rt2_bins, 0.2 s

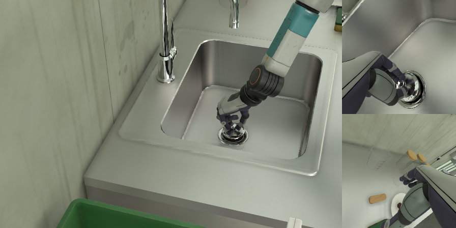R 598 46 1192, 0 0 -100, 100 0 0, 93, tips 15 -10 122, 21 103 119, 4 105 123, -13 105 119, -28 101 98. L 458 429 779, -6 -4 -100, -80 -59 7, 14, tips 15 -31 122, 23 -60 122, 6 -60 123, -8 -29 64, -18 -31 57. Camera -581 1138 1900, 68 -33 -65, -46 -89 -3

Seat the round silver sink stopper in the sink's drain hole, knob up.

0 128 128 128 128 128 128 0 128 128 128 128 128 128 128 128 128 128 128 128 128 128 128 128 128 121 128 128 128 254 128 128 128 128 128 128 128 128 128 128 128 128 128 128 128
